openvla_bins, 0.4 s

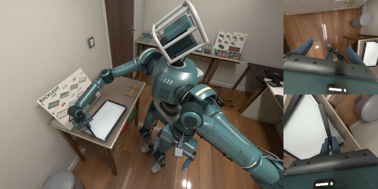R -376 228 900, 3 62 78, -73 55 -40, 11. L 105 232 487, -20 83 52, -79 -45 42, 110. Base. Camera 884, 5 -72 -69

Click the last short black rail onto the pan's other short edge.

144 159 109 138 83 70 0 128 128 128 128 128 128 255 128 128 128
